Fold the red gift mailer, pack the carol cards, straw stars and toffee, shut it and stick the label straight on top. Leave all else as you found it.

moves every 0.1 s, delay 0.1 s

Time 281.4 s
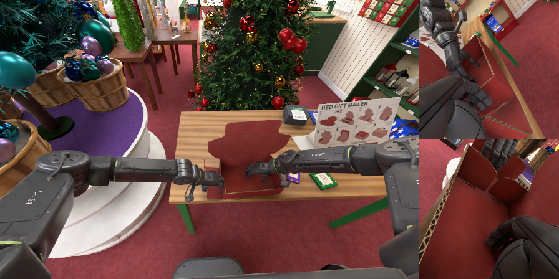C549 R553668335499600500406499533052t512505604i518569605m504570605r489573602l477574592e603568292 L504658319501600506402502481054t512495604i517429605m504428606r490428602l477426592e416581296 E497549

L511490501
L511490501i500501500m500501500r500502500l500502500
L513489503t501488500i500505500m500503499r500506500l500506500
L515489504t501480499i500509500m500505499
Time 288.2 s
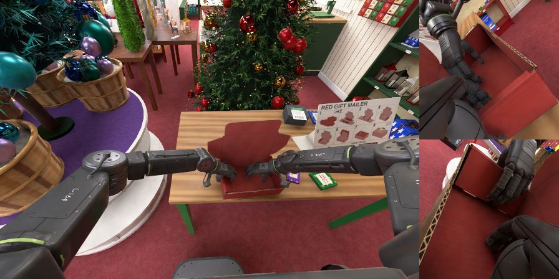C549 R553669335499600500406499533052t512505604i518570605m504570605r489573602l477574592e603568292 L516664332500600504401500484046t513486605i518428605m503427605r490430602l476435592e434588299 E497549

L495503500t500496500l500504500
L495501500t500496500l500499500
L496499500t500496500
L496498500t500496500
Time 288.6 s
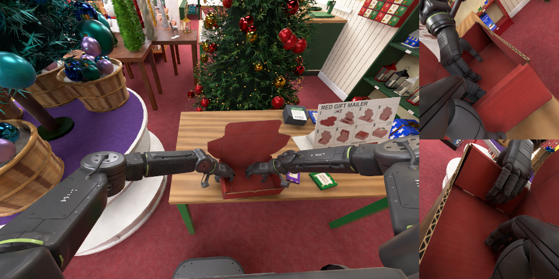C549 R553669335499600500406499533052t512505604i518570605m504570605r489573602l477574592e603568292 L515665331500600503401500485040t513481605i518428605m503427605r490429602l476434592e433589298 E497549

L496497500t500496500r499500500l501500500
L496497500t500496500
L496496500t500496500l500499500
L497496500
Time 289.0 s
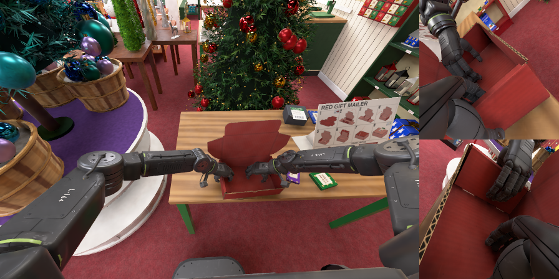C549 R553669335499600500406499533052t512505604i518570605m504570605r489573602l477574592e603568292 L513664331500600503401500485036t513476605i518427605m503427605r489428602l477433592e431588298 E497549

Lt500497500r501500500
L500497501t500496500
Li500501500e501495503
Lt499496500
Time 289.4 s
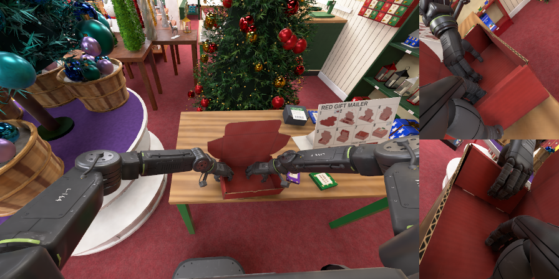C549 R553669335499600500406499533052t512505604i518570605m504570605r489573602l477574592e603568292 L513663331500600503401500484033t513472605i518427605m503426605r490427602l477432592e431587298 E497549

Lt499496500m501500500
Lt500496500
Lt500500499m500501500l500499500
Lt502484493i499511500m500506500r500502500
Lt504469483i499520498m500511499r500505500l500501500
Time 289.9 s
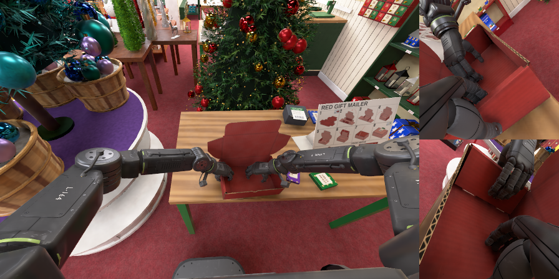C549 R553669335499600500406499533052t512505604i518570605m504570605r489573602l477574592e603568292 L513663331500600503401500484031t513470605i518427605m504426605r490427602l477432592e431586299 E497549

L501500500t506461473i499526495m500514497r500506500l500502500
Lt506464475m500510498r500506499
Lt506464475i500522495m500510498r500506499l500502500
Lr500506499l500502500
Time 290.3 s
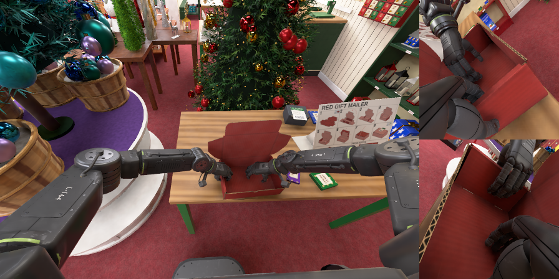C549 R553668335499600500406499533052t512505604i518569605m504569605r489573602l477574592e603568292 L513663331500600503401500484017t513464603i517434605m503433605r490433602l477433592e431586299 E497549

Ll500502500
Lr500505500l500501500
Ll500499500
Lm500505499
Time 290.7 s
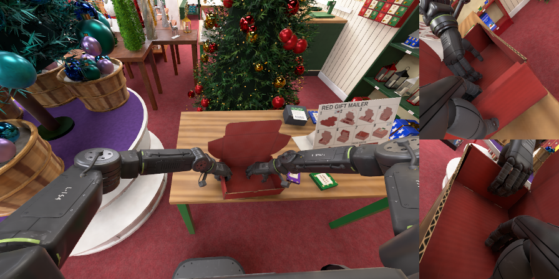C549 R554669335499600500406499533052t512504604i518569605m504569605r489573602l477574592e604568291 L513663331499600503401500484011t513462602i518439605m504437604r490437602l477435592e431586299 E497549

Li499515496m500503499r500499500
Lr500497500l500501500
hold
Lr500503500
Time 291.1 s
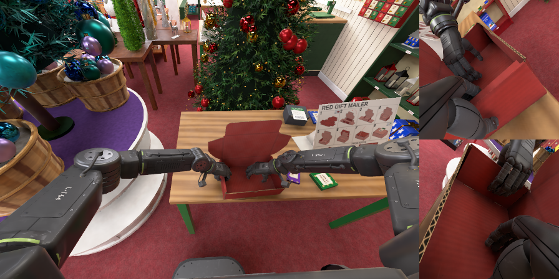C549 R554669335499600500406499533052t512504604i518569605m504569605r489573602l477574592e604568291 L512663331499600503401500484009t513461602i517440605m503438604r490436602l477434592e431586299 E497549

L504498500r500506499l500499500
L503497500t506468476r500504500
L501497500r500497501
L501496500t505466476i500517494m500507498r500505499l500502500
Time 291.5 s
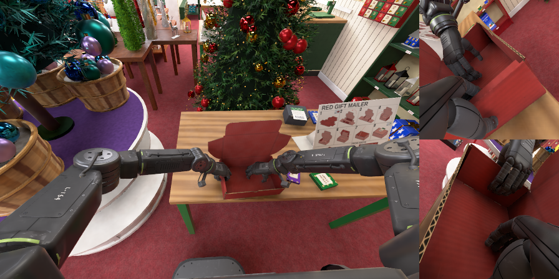C549 R554668335499600500406499533052t512504604i518569605m504569605r489573602l477574592e604568291 L512663331499600503401500484007t513459601i517441605m503439604r490438602l477434592e430586298 E497549

L501496500t505468478i500517494
L501495500t505469479i500518494
Lt505468478m500507499l500502500
Lt505468477i500520493m500508498
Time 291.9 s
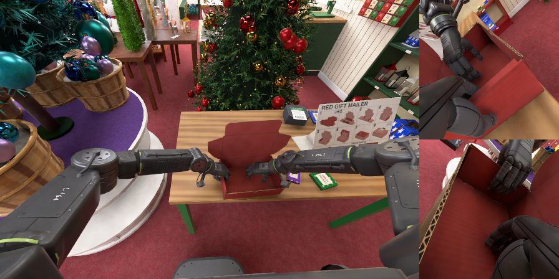C549 R553668335499600500406499533052t512505604i518569605m504570605r489573602l477574592e603568291 L511663331499600503401500484004t513457602i518441605m503439604r489439602l477436592e429586298 E497549

Lt505467477m500509498l500502500
Lt505466476i499521492
hold
L502497500
L502500500
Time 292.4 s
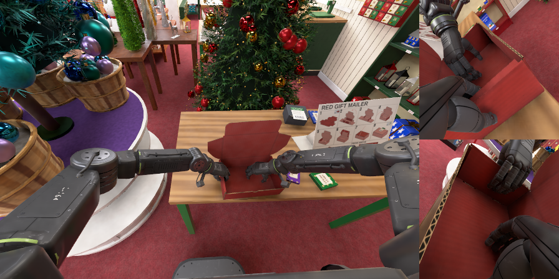C549 R553668335499600500406499533052t512505604i518569605m504570605r489573602l477574592e603568291 L511663331499600503401500485003t513456603i518441605m503439604r489438602l477437592e429586298 E497549

L502504500502500500500
L502506501506500501500
L502509502510500502500
L502511503514500502500
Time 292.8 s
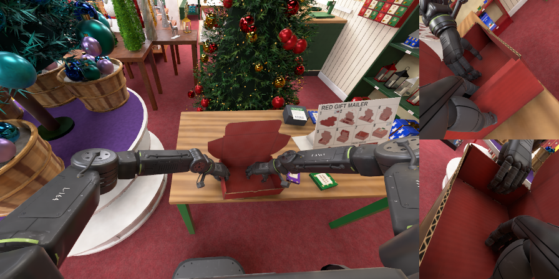C549 R553669336499600501406499533052t512505604i517569605m503570605r489573602l477574592e603568292 L511664332499600509401500485003t513456603i518441604m503440604r489439602l477437592e429586299 E497549

L502513504516500503500
L501514506517500503500t507464471i499520493r500505499l500502500
L501515507517499503500
L500515509517499504500
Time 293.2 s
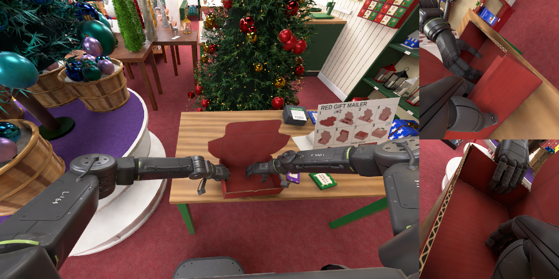C548 R554669336499600501406499533052t511505604i517569605m503570605r489573602l477574592e603569293 L511665333497596528401501486003t514457603i518442604m503440604r489439602l477438592e427591296 E497549

L500515510516499504500
L500513510511499503500
hold
hold
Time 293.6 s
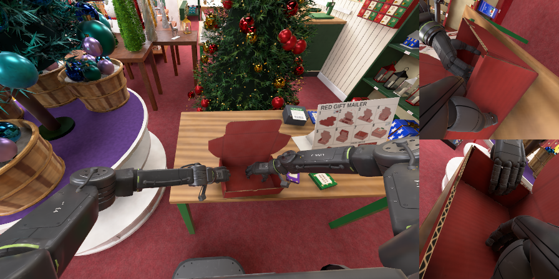C548 R553669336499600501406499533052t510505604i517570605m503570605r489573602l477574592e603569293 L511665334496591541401502486003t513457603i518442604m503440604r489439602l477438592e426596292 E497549

hold
hold
L500513507502499502500
L500515507504500502500
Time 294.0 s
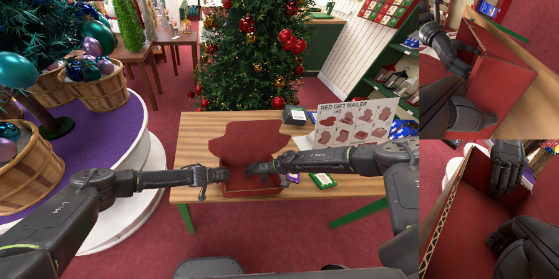C548 R553669336499600501406499533053t510505604i517570605m503571605r489573602l477574592e603569293 L511665334496591542401502486003t513457603i518442604m503440604r489439602l477438592e426597292 E497549

L499517507505500503500
L499518507505500503500
L499519508505499503500
L499520508
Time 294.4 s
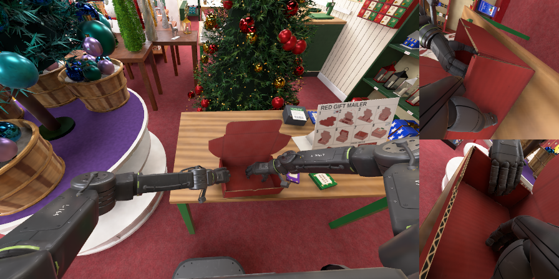C548 R554669336499600501406499533053t510505604i517570605m503571605r489573602l477574592e603569293 L512666335496588547401502487003t513457603i518442604m503441604r489439602l477438592e426599291 E497549

L499520508503499503500
L499519508
hold
Lr501505499l500502500
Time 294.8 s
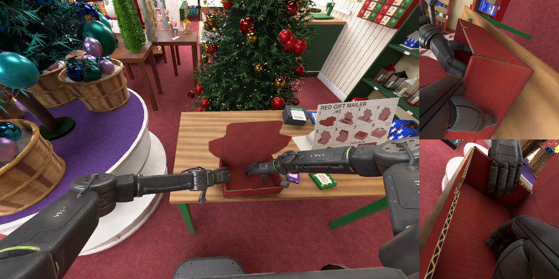C548 R554669337499600501406499533053t510505604i517570605m503571605r489573602l477574592e603569293 L512666335496588548401502487003t512458603i518443604m503441604r490440602l477439592e426599291 E497549

hold
Lt505470480i499514496m500506498r500504499
L499517508502499502500t501489495i500505499m500502500r500501500l500501500
L499515508501499502500t500501500i500499500m500499500r500499500l500499500
L498513507500500502500m500498500r500498500l500498500
L498511506499500503500t500500499i500498500m500497500r500497500l500497500
